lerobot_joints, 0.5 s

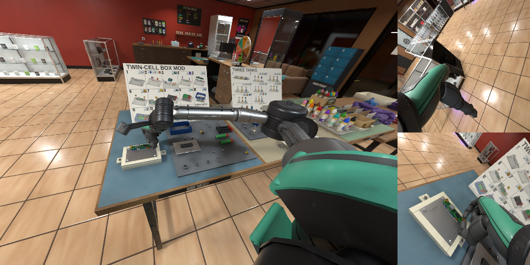R joints 90 61 -85 118 50 -71 64, 535 -194 35, 5 -2 -100, 100 -2 5, 0, tips 17 35 106, 19 56 108, 7 44 65, -10 42 58, -22 41 53. L joints 109 68 -60 106 69 -112 58, 477 360 298, 0 0 -100, -85 -53 0, 96, tips 15 12 123, 21 -106 124, 4 -106 125, -13 -107 122, -28 -104 102. Torso joints 231. Base. Head -40 30. Camera 131 -58 398, 58 -56 -59, -64 -76 9
{"right_j1.pos": 89.7, "right_j2.pos": 60.8, "right_j3.pos": -84.7, "right_j4.pos": 117.8, "right_j5.pos": 50.0, "right_j6.pos": -71.2, "right_j7.pos": 63.9, "right_grip.pos": 0, "right_thumb_x.pos": 17.5, "right_thumb_y.pos": 35.4, "right_thumb_z.pos": 105.8, "right_index_x.pos": 18.5, "right_index_y.pos": 56.3, "right_index_z.pos": 107.8, "right_middle_x.pos": 6.7, "right_middle_y.pos": 44.4, "right_middle_z.pos": 65.1, "right_ring_x.pos": -9.6, "right_ring_y.pos": 42.0, "right_ring_z.pos": 58.5, "right_little_x.pos": -21.6, "right_little_y.pos": 41.1, "right_little_z.pos": 53.1, "left_j1.pos": 109.1, "left_j2.pos": 67.5, "left_j3.pos": -60.1, "left_j4.pos": 106.0, "left_j5.pos": 68.6, "left_j6.pos": -111.9, "left_j7.pos": 57.6, "left_grip.pos": 100, "left_thumb_x.pos": 15.1, "left_thumb_y.pos": 12.0, "left_thumb_z.pos": 123.1, "left_index_x.pos": 21.1, "left_index_y.pos": -105.7, "left_index_z.pos": 124.2, "left_middle_x.pos": 4.0, "left_middle_y.pos": -106.2, "left_middle_z.pos": 125.3, "left_ring_x.pos": -12.5, "left_ring_y.pos": -106.9, "left_ring_z.pos": 121.5, "left_little_x.pos": -28.1, "left_little_y.pos": -104.4, "left_little_z.pos": 102.2, "t1.pos": 231.3, "forward.pos": 0.0, "left.pos": 0.0, "turn_left.pos": 0.0, "pan.pos": -40.3, "tilt.pos": 29.9}

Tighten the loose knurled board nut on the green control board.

{"right_j1.pos": 89.7, "right_j2.pos": 60.8, "right_j3.pos": -84.7, "right_j4.pos": 117.9, "right_j5.pos": 50.0, "right_j6.pos": -71.2, "right_j7.pos": 63.9, "right_grip.pos": 2, "right_thumb_x.pos": 8.1, "right_thumb_y.pos": 35.2, "right_thumb_z.pos": 105.7, "right_index_x.pos": 28.0, "right_index_y.pos": 57.5, "right_index_z.pos": 107.8, "right_middle_x.pos": 6.7, "right_middle_y.pos": 44.3, "right_middle_z.pos": 69.9, "right_ring_x.pos": -9.6, "right_ring_y.pos": 41.2, "right_ring_z.pos": 63.1, "right_little_x.pos": -20.8, "right_little_y.pos": 40.8, "right_little_z.pos": 57.0, "left_j1.pos": 109.1, "left_j2.pos": 67.5, "left_j3.pos": -60.1, "left_j4.pos": 106.0, "left_j5.pos": 68.6, "left_j6.pos": -111.9, "left_j7.pos": 57.6, "left_grip.pos": 100, "left_thumb_x.pos": 15.1, "left_thumb_y.pos": 12.0, "left_thumb_z.pos": 123.1, "left_index_x.pos": 21.1, "left_index_y.pos": -105.7, "left_index_z.pos": 124.2, "left_middle_x.pos": 4.0, "left_middle_y.pos": -106.2, "left_middle_z.pos": 125.3, "left_ring_x.pos": -12.5, "left_ring_y.pos": -106.9, "left_ring_z.pos": 121.5, "left_little_x.pos": -28.1, "left_little_y.pos": -104.4, "left_little_z.pos": 102.2, "t1.pos": 231.3, "forward.pos": 0.0, "left.pos": 0.0, "turn_left.pos": 0.0, "pan.pos": -40.3, "tilt.pos": 29.9}
